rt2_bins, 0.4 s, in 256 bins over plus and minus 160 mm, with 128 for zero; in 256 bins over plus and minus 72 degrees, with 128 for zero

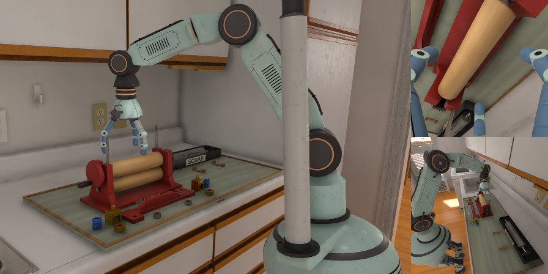R 480 220 165, -1 -3 -100, 100 5 -1, 119, tips 0 -68 147, 58 33 147, -59 34 147. Base. Camera -379 868 426, 63 -75 -21, -76 -65 4

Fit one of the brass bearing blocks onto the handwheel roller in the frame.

0 104 114 147 128 128 128 93 128 135 128 118 122 128 137 124 128 128 128 128
